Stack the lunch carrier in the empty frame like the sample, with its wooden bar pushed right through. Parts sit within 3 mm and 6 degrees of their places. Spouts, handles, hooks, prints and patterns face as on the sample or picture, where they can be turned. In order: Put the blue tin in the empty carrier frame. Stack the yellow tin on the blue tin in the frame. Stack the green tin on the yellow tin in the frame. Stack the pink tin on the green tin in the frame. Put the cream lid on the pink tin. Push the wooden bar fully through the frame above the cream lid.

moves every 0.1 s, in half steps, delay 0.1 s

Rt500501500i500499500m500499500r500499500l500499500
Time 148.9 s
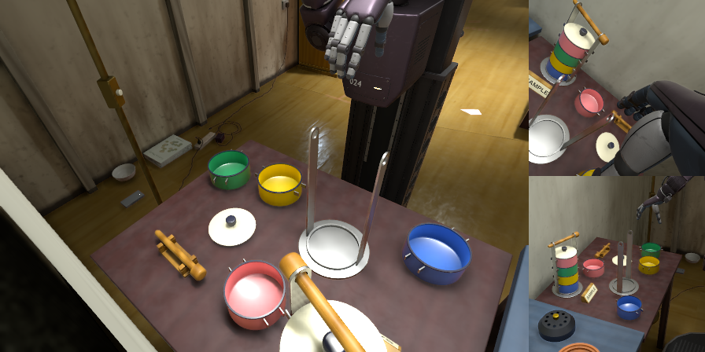C542 R537551371500600500432500426081t513490603i518589604m503590605r489590602l476588586e518498447

R503506497500496500500t500512501i500488501m500488500r500488500l500491504
R509514495498490499500t500512501i500486501
R515530491497480501500t500514500i500487500m500488500r500489500l500492504
R521544487496472500500t500512500i500489500m500488500r500489500l501485503e470518480
R524554485496464500500t500513500i500488500m500488500r500488500l501483502e460526471
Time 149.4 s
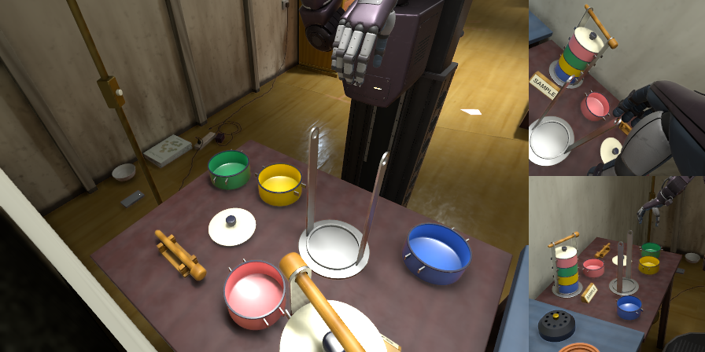C542 R539556370500600498442498419054t513506604i518571605m503574605r490575602l477575591e515499445

R528560482496460498500t500513500i500488500m500488500r500488500
R530562482495460498500t500512500i500489500m500488500r500488500l500492500
R531562483494460499500t500504500i500498500m500499500r500493500l500498500
R530562482494458499500t501515496i500492498m500496498r500494500l500497500
R530564482496458500500t500502499i500497499m500498499
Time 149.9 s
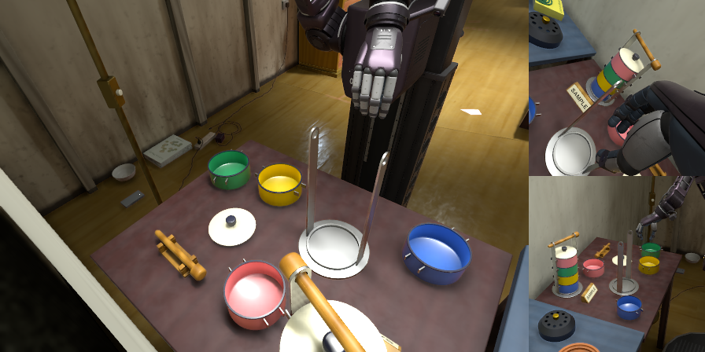C542 R546571365502600494473495404025t513522604i518558605m503562605r490559602l477561592e508506438

R528564482494458499500t501512497i500492498m500494499e483532464
R530562482494460499500t500496502i500502501m500497501
R530562482494458499500t500505499i500498500m500499500
R530562481496458500500t501515495i500492498m500496499
R528562482496460498500t500495501i500502500m500500501
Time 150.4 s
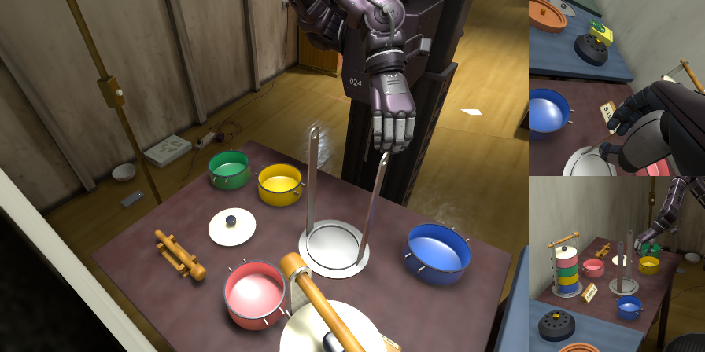C542 R553587361505599491510491401009t513532602i518551604m503556604r490557602l477559592e503516428

R528562482495460498500t499490503i500505502m500501501
R528562482494460499500i500507502e485554460
R528562482494458499500e489558460
R530562482494458499500t500498500e482572461
R530562482494460499500e478584462
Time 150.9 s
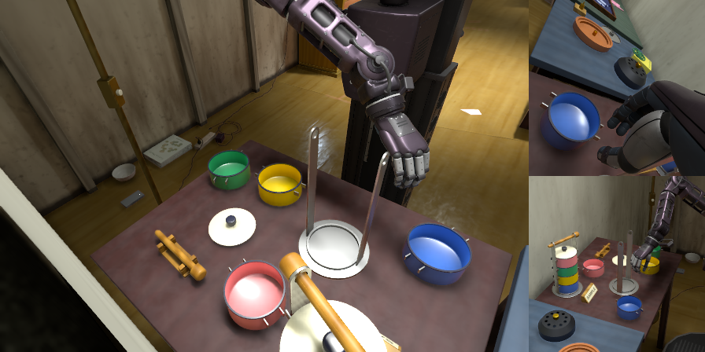C542 R560603356509599489544486411022t512522605i518557605m503557605r490557602l477559592e499531418

R528562482494460499500e485582465
R528562482496460500500e499570467
R527562484496460500500e516550468
R528556486496462500500e536524468
R523542484494470499500
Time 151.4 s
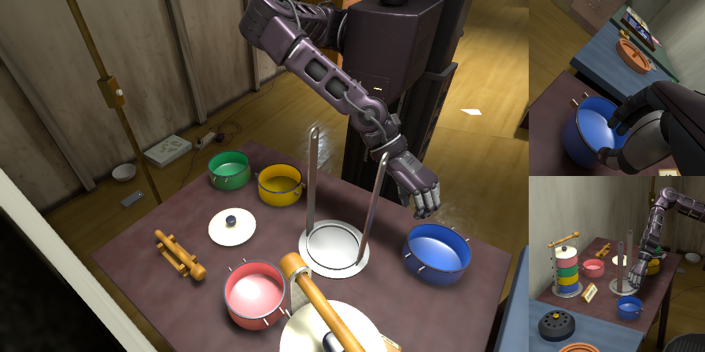C542 R567618352513599489571483432023t512522604i518557605m503557605r490557602l477559592e501545409

R515530487494480499500e507538484
R507518494498488499500e490542493
R503508499500494500500
R502500501
hold
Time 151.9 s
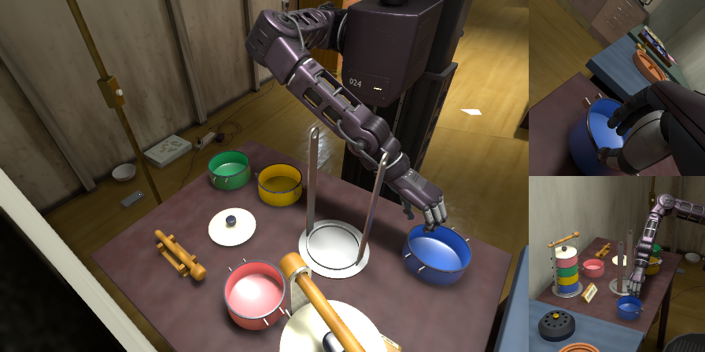C542 R569623350515598489578481440023t512522604i518557605m503557605r490557602l477559592e501552407

hold
hold
R499510502
R501524503e504510495
R501538503e502520495
R501544503498500499500e501534492
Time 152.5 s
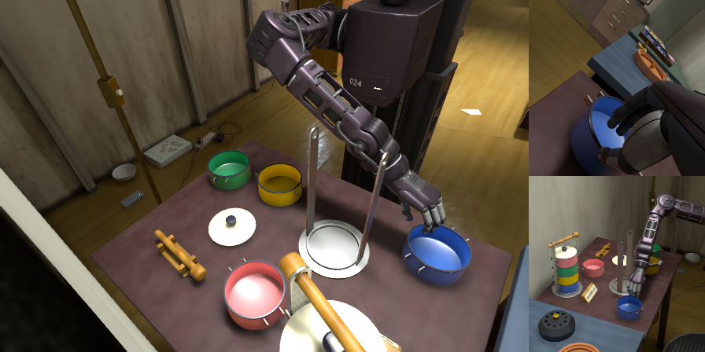C542 R569626351515598489578481440023t512522604i518557605m503557605r490557602l477559592e502554406

R501540503e498534495
R502530501t500505500i500495500m500495500r500494500l500495500e495534498
R502518501e494530499
R500510500t500505500i500494500m500495500r500494500l500495500e489522504
R500504500t500504500i500494500m500495500r500494500l500494500e495512502
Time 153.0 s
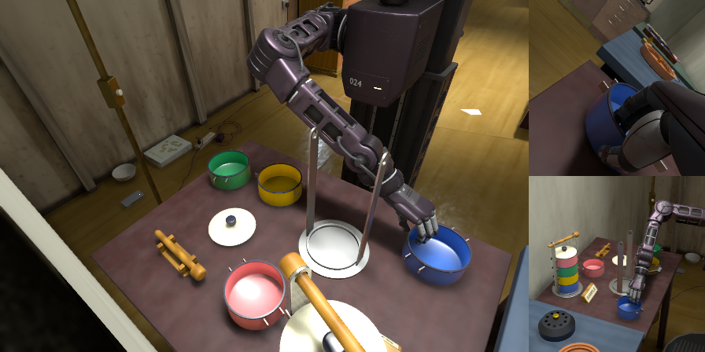C542 R569634351515598488577481440014t512526604i518553605m503553605r490552602l477555592e500561406

Rt500504500i500494500m500495500r500494500l500494500e497504501
Rt500504500i500494500m500495500r500494500l500494500
Rt500501500i500497500m500494500r500495499l500494500
Rt500499500i500499499m500494500
Rt501508498i499494498m500499499r500496500l500495500
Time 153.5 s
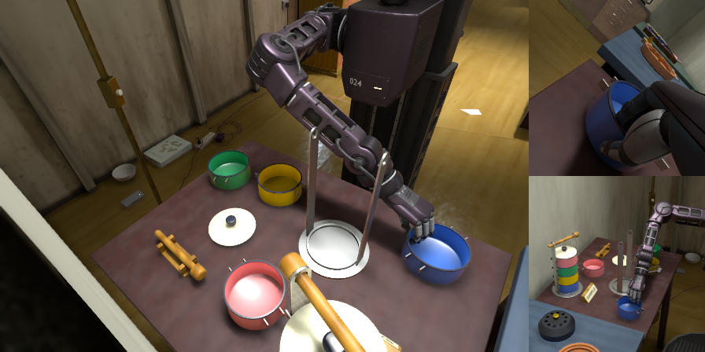C542 R569634351515598488577480440005t513529605i518547606m503545606r489543602l477546592e500562406

Rt502521492i499487495m500498497
R502500501t504531484i499482492m501495496l501497499
Rt504532483i499480491l501497499
R502490501i499479490m500495498r500499499l501497499
R502474501t501527485i500478489m500494497r500498499e488498508
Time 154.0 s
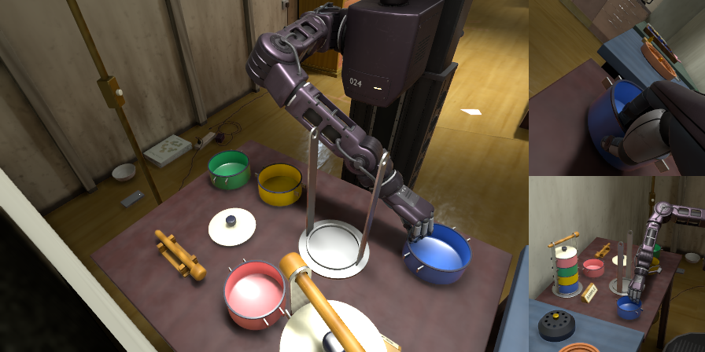C542 R569634351515598488577481440000t515534603i516547606m504542604r489540603l477542592e500561406

R501450503499506502500l500498499e476500515
R500424504499512502500r501495498l499498499e463506523
R498402505499522502500e465492524
R495390507500530500500e475466522
R494386508497534501500t498528484r501498499e487444518
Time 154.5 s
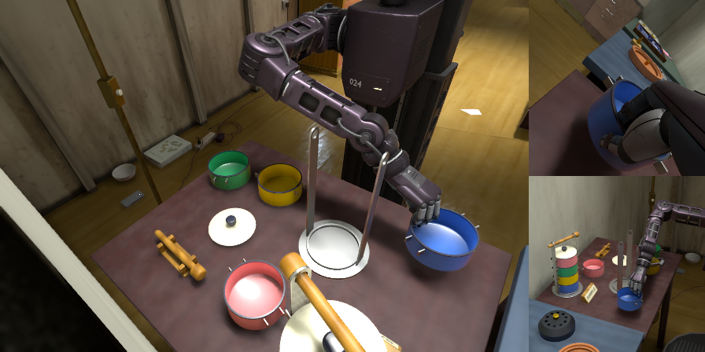C542 R569617351513598487571481432000t516534604i518546606m504541603r489538602l478541591e493559410

R496384509497538501500e496430518
R496384509499540502500e506426516
R496386509499540502500e514418517
R496386509499538502500t497528484r501497498l499499500e522414520
R496386509499538502500e528410526
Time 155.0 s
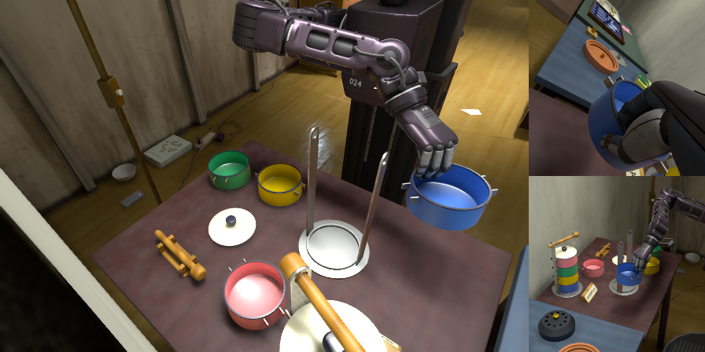C542 R567589353506598482545481413000t516534604i518546606m504541603r490539602l478541591e495540415

R494388508499538502500e535408531
R490394509499540502500e535414535
R478404510500540500500t496528484e526428535
R465422511498540499500e514446537
R445444511498540499500
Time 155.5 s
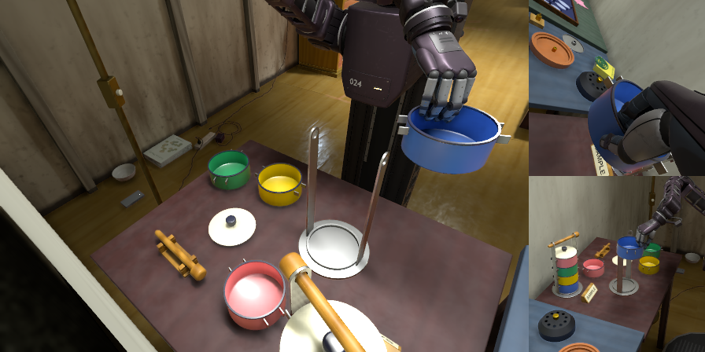C542 R563562355500598481513481403000t516534604i518546606m504541603r490539602l477541592e502521423

R427464511500540500500
R416482513501538498500t495528485l500499500e483470549
R410498510499534497500e478476549
R422504509499528497500e476488540
R443506505501520498500e479500523
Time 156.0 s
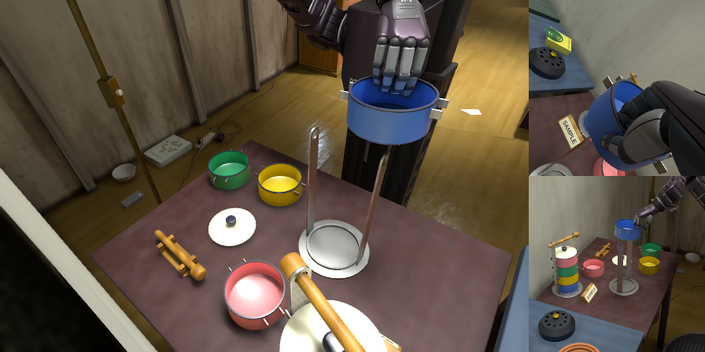C542 R543557358495598481481481404000t515533604i518546606m504541603r490539602l478541592e497515434

R468504503500512500500
hold
Rt494528484i498479490
hold
hold
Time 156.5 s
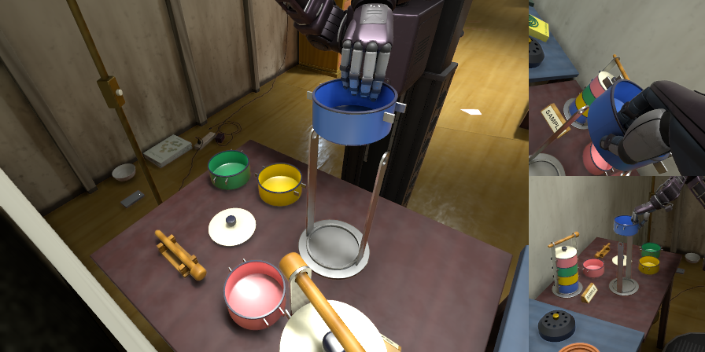C542 R537557359495598481474481405000t515533604i518546606m504541603r490539602l477541592e495515436

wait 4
R504498500
hold
hold
Rt493528485l501498499
hold
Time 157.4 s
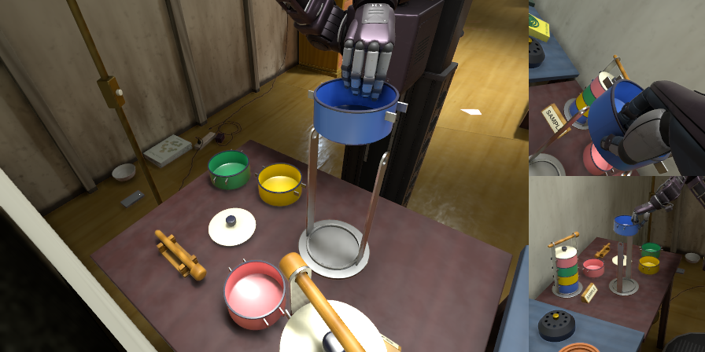C542 R537557359495598482474481405000t515533604i517546606m504541603r490539602l477541592e495515436

R500504500502498501500
R499514502504496502500
R497522501506494501500
R497528501508494501500
R497532501505494502500
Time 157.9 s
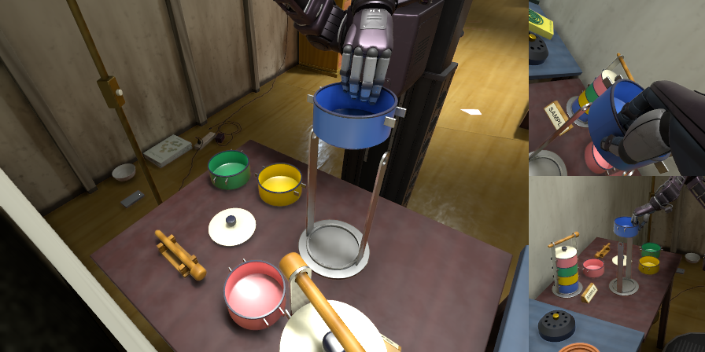C542 R537560359495599484477484404000t514533604i517546606m504541603r490539602l478541592e494517435

R499538502t493528484r500498499
R502546501
R502556501
R503568499
R502576501e494526478
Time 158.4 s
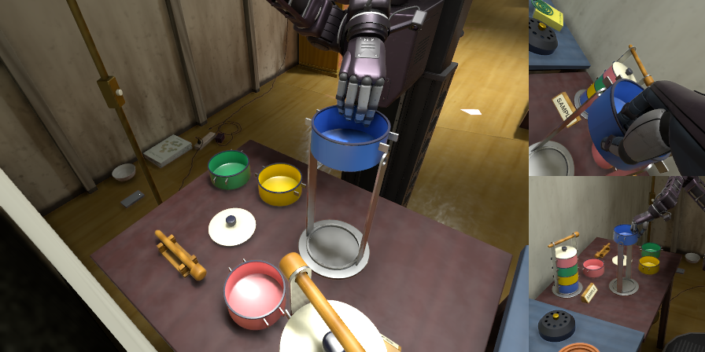C542 R536572359494599486479485403000t514533604i517546606m504541603r490539602l477541592e492522431

R502586501e494532473
R502596501e495542467
R502604501e493554462
R502606501e493560462
R502606501e495566461
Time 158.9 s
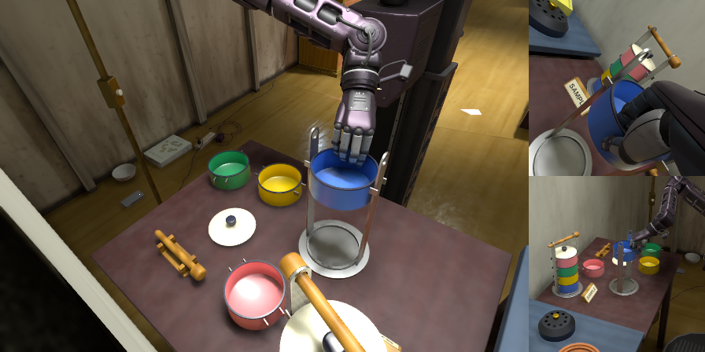C542 R536595359494599486479485403000t514533604i517546606m504541603r490539602l477541592e490534423

R502606501e496570463
R502604501e498574466
R502602501e498576471
R502590501e500570476
R502570501e504556482
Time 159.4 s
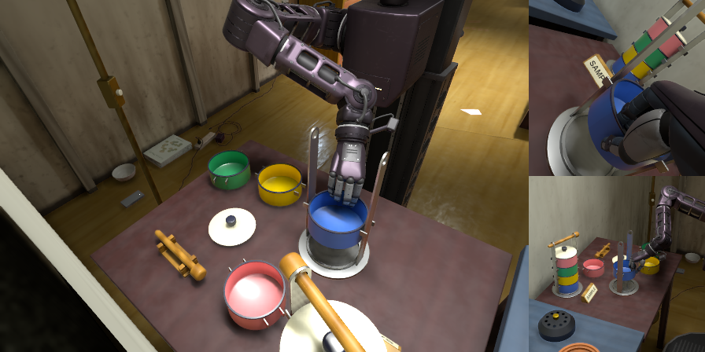C542 R536622359494599486479485403000t514533604i517546606m504541603r490539602l477541592e490552415

R502550501
R502536501
R502522501t496515494i500489496m500497498r500499499l500499500
R502512501t500501500i500499500m500499500r500499500l500499500
Rt500498500i500502500m500502500r500502500l500502500
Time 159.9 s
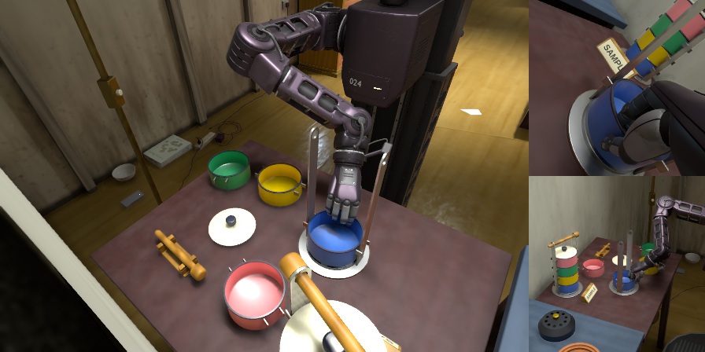C542 R536632359494599486479485403000t514532604i518546606m504541603r489539602l477542592e490559413

Rt499496500i500505500m500504500r500504500
Rt498491500i500511500m500512501r500514500l500515500
Rt498489499i500514499m500512501l500517500
Rt499494500i500506499m499509501r501508500l499512500
Rm499505501r500507500l500505499
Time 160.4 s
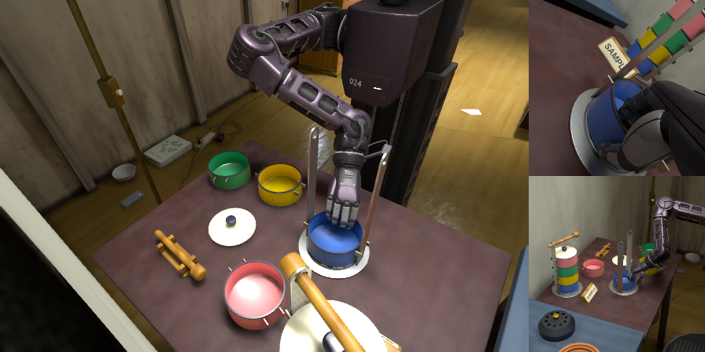C542 R536633359494599486479485403022t513522604i518559606m504553604r489552602l477556592e490559413

R500498500i500498500
R500484500i500498500
R502466501
R505450504
R508444508e502452510
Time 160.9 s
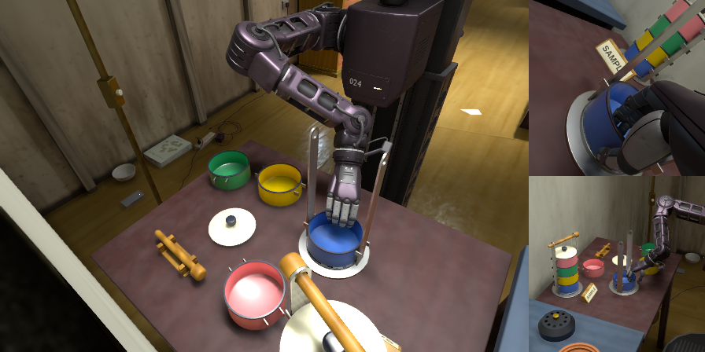C542 R536628359494599486479485403023t513521605i518557605m503556605r489557602l477559592e489555414

R521454522e507456505
R533470539
R534484541
R527490532e517482492
R518496519e516478494
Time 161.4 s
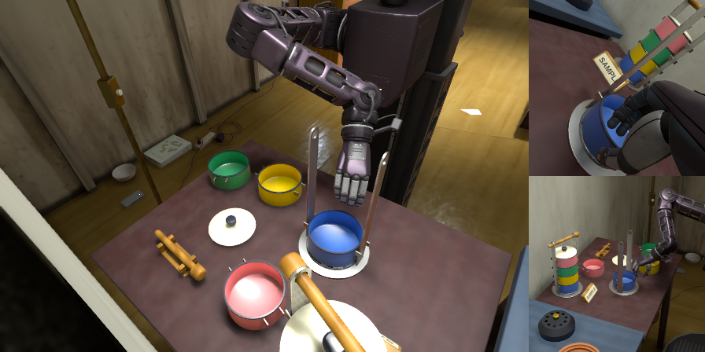C542 R542620366494599486479485403023t513521605i518557605m503556605r489557602l477559592e492548414

R508498508502500501500e508488497
Re503496499
hold
hold
R502500501 B497500496
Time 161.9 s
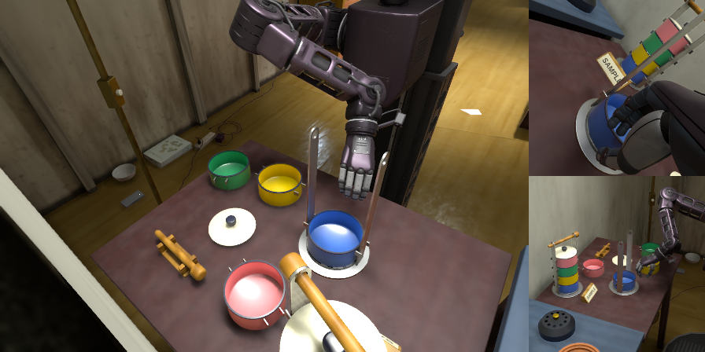C542 R543620368494599486479485403023t513521605i518557605m503556605r489557602l477559592e493547414

B488499483
B475499465
B464499450
B459500444
B461500448
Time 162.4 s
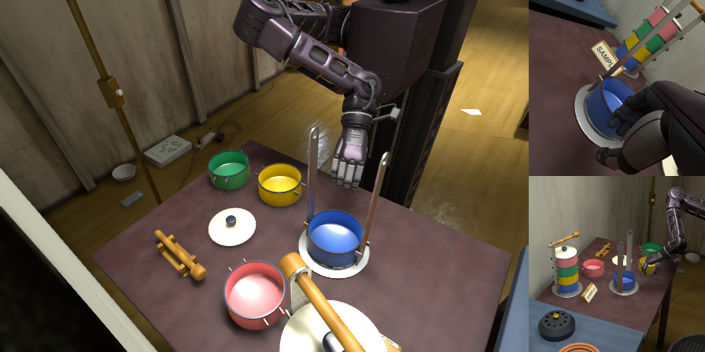C542 R541619381493599487468485406023t513521605i518557605m503556605r489557602l477559592e497546436

B471500461
B485499479
hold
hold
hold
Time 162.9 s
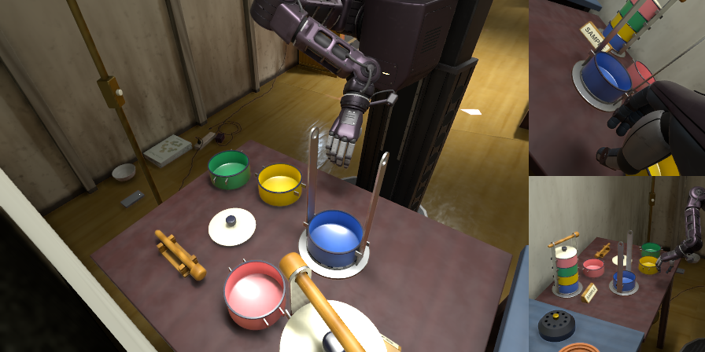C542 R540620393491599488459485410023t513521605i518557605m503556605r489557602l477559592e501547448

hold
hold
hold
hold
R488502503500498500500
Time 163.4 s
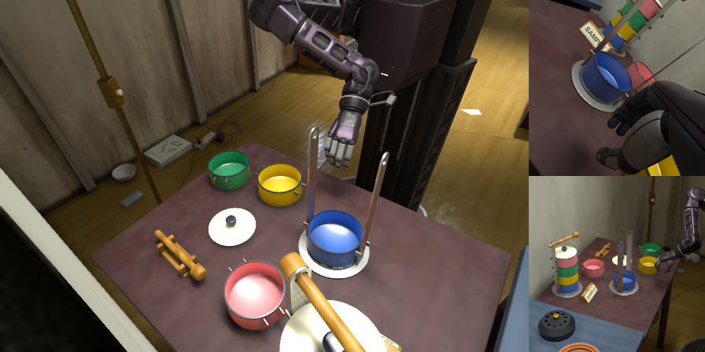C542 R540620393491599488460485410023t513521605i518557605m503556605r489557602l477559592e501547448

R474502510498494499500
R450506519498490499500
R431508527496488498500
R416510531496486500500e446502592
R411510533496484500500e451502601
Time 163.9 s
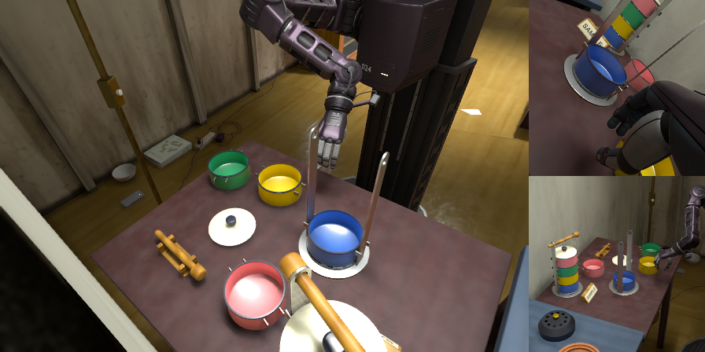C542 R529621397493599486466484407023t513521605i518557605m503556605r489557602l477559592e491548462

R415508530496484500500e458502600
R425508526496486498500e467504588
R445506520498490499500e481502562
R464504512498492499500e491502540
Re496500520
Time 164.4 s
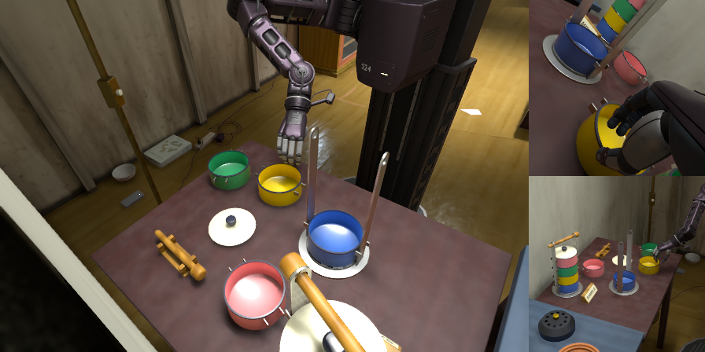C542 R511623403496598482477481405023t513521605i518557605m503556605r489557602l477559592e484549481

R495500502
hold
hold
R503498499
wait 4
R501500498
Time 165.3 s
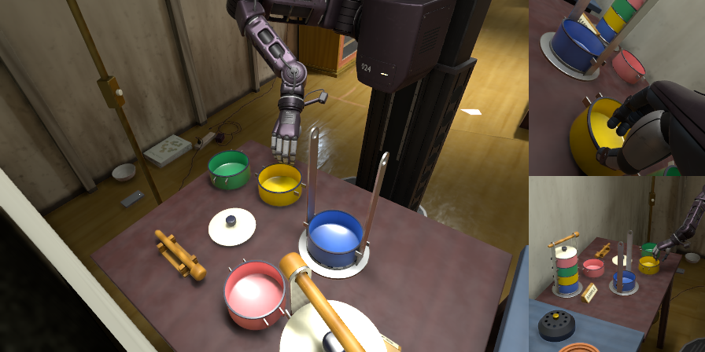C542 R509623404496598481478481404023t513521605i518557605m503556605r489557602l477559592e484548482

hold
hold
hold
R503510499
R505522498
R505536498501500503500
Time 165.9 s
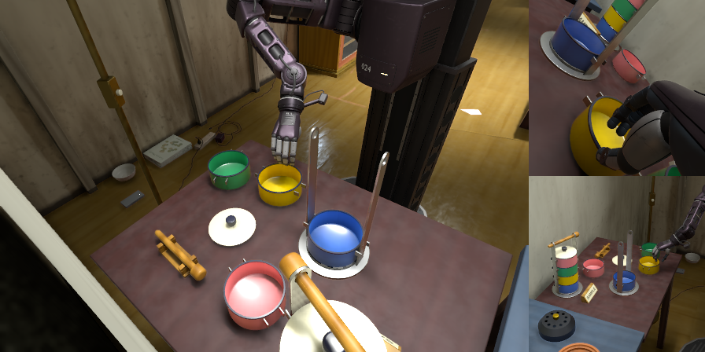C542 R509625403496598481478481404023t513521605i518557605m503556605r489557602l477559592e483551481

R504542500
R503540499
R502528501t500506500i500495500m500495500r500496500l500495500
R502518501
R503508499i500494500m500495500r500495500l500495500
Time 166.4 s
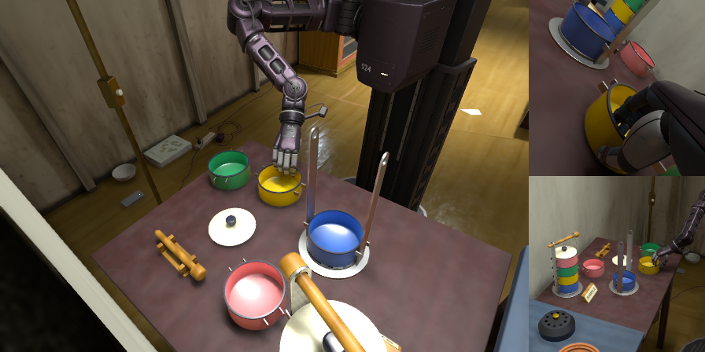C542 R509633403495598482478481404015t513525605i518553606m503553605r489555602l477555592e482559480

R503504499t500505500i500494500m500495500r500495500l500495500
Rt500505500i500494500m500495500r500495500
Rt500505500i500494500m500495500r500495500l500495500
Rt499500500i500498500m500495500r500495500l500495500
Ri500499499m500495500r500495500l500495500
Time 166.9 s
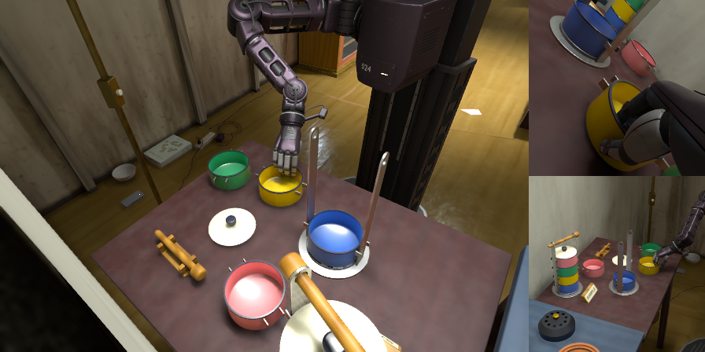C542 R510634403495598482478481404005t513530605i518547606m503546605r489547602l477548592e482559480

Rt501514495i499491496m500498498r500493500l500494500
Rt503526489i499485494m500496497
Rt503527487i499485494l500499500
Rt502523490l500498499
R503490499i497484493r501496498
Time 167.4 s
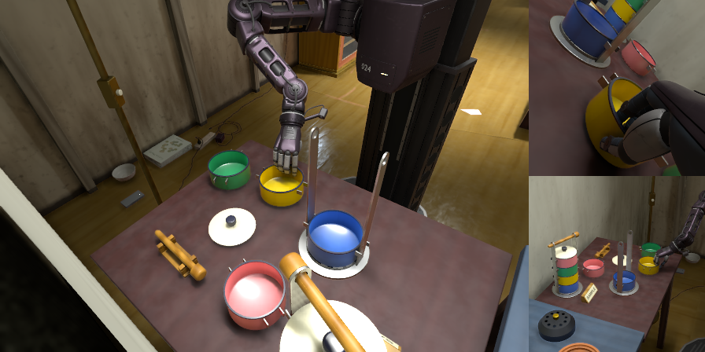C542 R510634403495598482478481404000t515532604i520546606m503542604r489541603l478545592e482559480

R503476497t500522490e502474501
R511452494e509452495
R523430488500498500500e515432491
R535414480500496500500t499524489i498484493l500499500e525420483
R545406472502494501500t500527486i498482492m501497498
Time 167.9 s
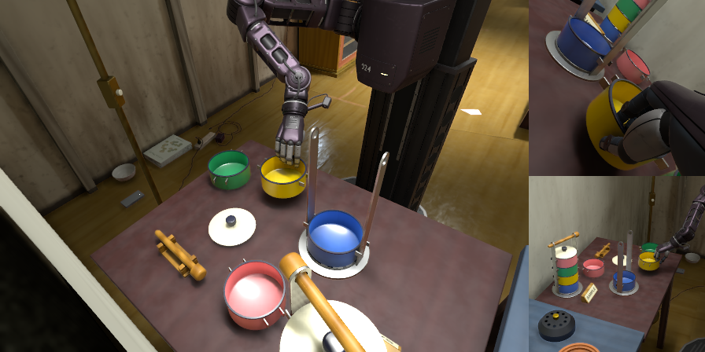C542 R513621401496598482479481404000t515532604i519546606m503542603r489540602l477544592e485547478

R554404467502494501500t500530484i497480491m501496498l501498499
R558406467502494501500t500531483i497480490r501496498
R560406468501494503500e560410474
R561406466501494503500l500499500e567410477
R562406464499494502500e571416483
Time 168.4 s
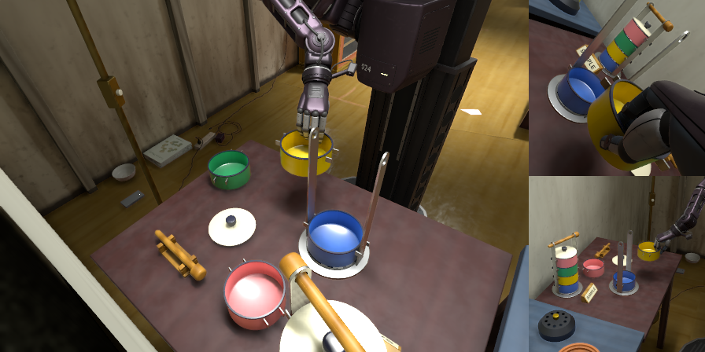C542 R527598393495598483485483403000t515534604i517546606m504542603r490539602l478543591e499524471

R559408465500492500500e572424490
R557408464502492501500
R557408464502494501500
R554408458500496500500t499529484
R544410450
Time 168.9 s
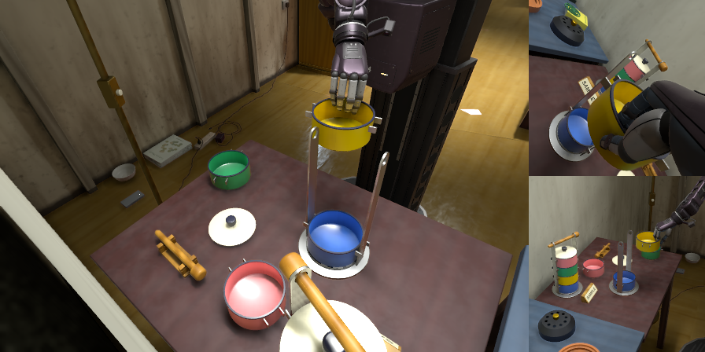C542 R541575384495599484490483402000t515534604i517546606m504542603r490539602l478543592e517508469

R524418436498504499500
R500430421498512499500
R480446412497518497500
R468464414497520497500e501540439
R465478430496518498500e489546445
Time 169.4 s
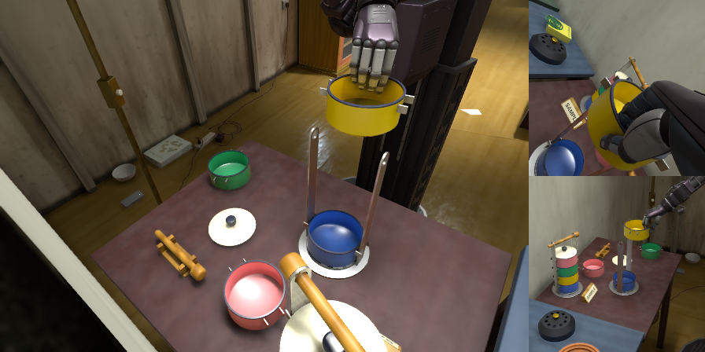C542 R541559366496598483480483404000t515534604i517546606m504542603r490539602l478543592e522511458

R472486450496512500500t498529484l500498499e486542459
R482492472496508500500e489526475
R494496489
hold
hold
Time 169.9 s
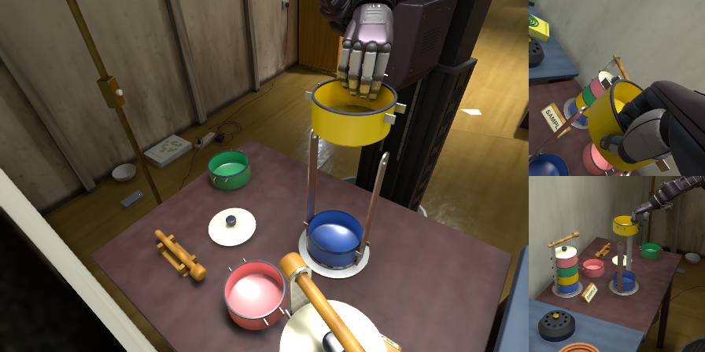C542 R537557358495598482474481405000t515534604i517546606m504542603r490539602l477542591e519517452

hold
Rt497529484i499479490
hold
hold
hold
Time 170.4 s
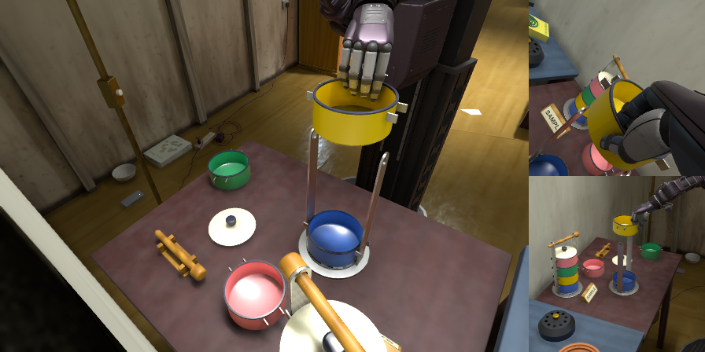C542 R537557358495598482474481405000t515533604i518546606m504542603r490539602l478543591e520517452

hold
R501500503
hold
hold
Rt496529484i498480490l501499499
hold
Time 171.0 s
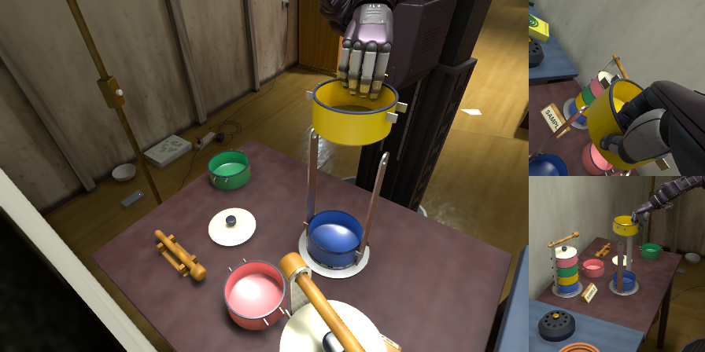C542 R537557359495598482474481405000t515533604i518546606m504542603r490539602l478543591e519517452

hold
R502512501504500500500e494512493
R502524501507502499500t496529484l499500500e486524487
R502534501e480532485
R502538501503502499500e478534486
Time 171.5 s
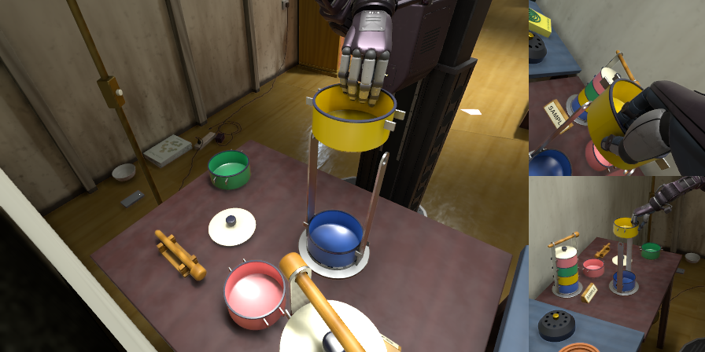C542 R537561359495599485473484405000t513533604i518547606m504542604r489540602l478544591e517521450

R502548501502500501500e475538487
R502556501e473542486
R502566501e470552484
R502572501e466566483
R502586501e463586479
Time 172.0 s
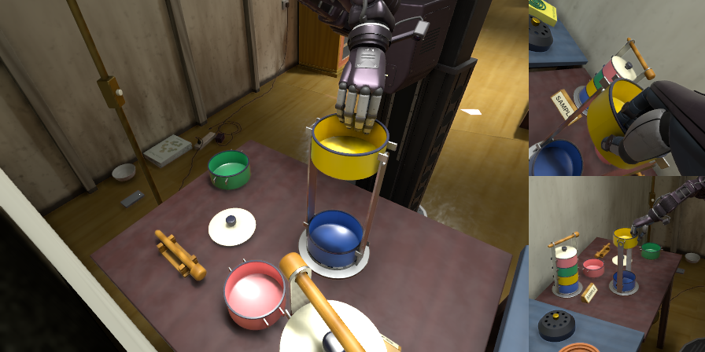C542 R537576359495599486473485405000t513533604i518547606m504542604r489540602l478544591e510533446

R500600500e466596478
R500610500e471602481
R502612501e479604484
R504612502500500500500e486604487
R502606501e489602495
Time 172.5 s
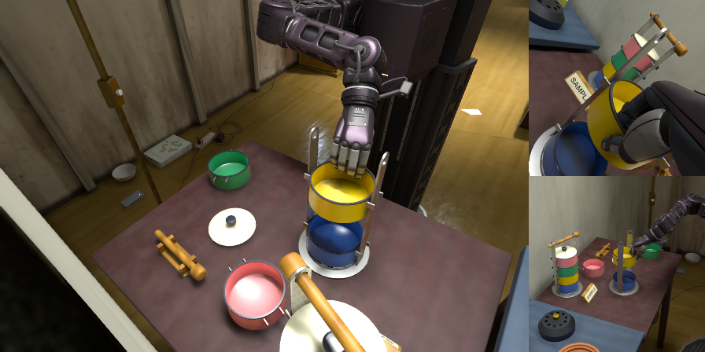C542 R537603359495599486473485405000t513533604i518547606m504542604r489540602l478544591e504558442

R502590501
R502568501e500566500
R502548501e503548499
R502534501t498522490i499484493m500497498r501497499e501542503
R502518501t499508497i500494498m500499499r500499500
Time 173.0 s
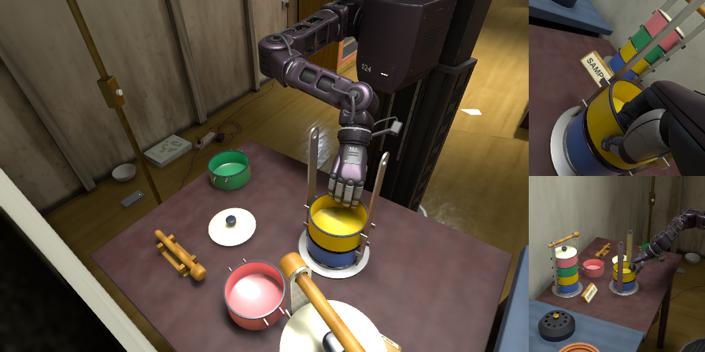C542 R537620359495599486473485405000t513533604i518547606m504542604r489540602l478544591e503574441

Rt500499500i499501500m500501500r500501500l500501500
Rt499497500i499503500m500503501r500503500l499503500
Rt499496500i500505500m500505501r500502499l500504500
R500502500t499489500i500511499m500512501r500515500l499511500
Rt499491500i500509499l500511500
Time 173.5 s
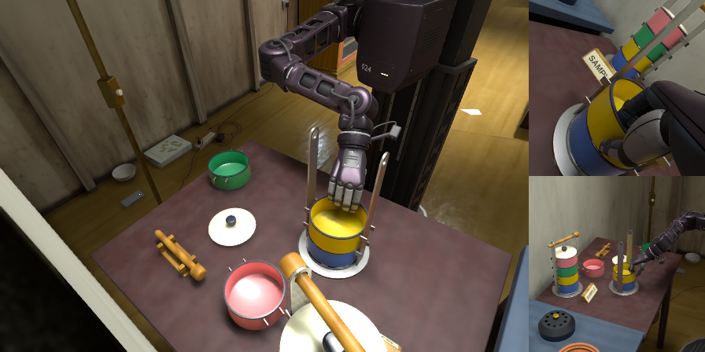C542 R537621359495599486473485405008t513529604i518551606m504546604r489543602l478548591e503575442

Rt499495500i500504500m500508501r500510500l499509500
Rr500505500
R502490501i500499500r500502500
R502474501
R503456503
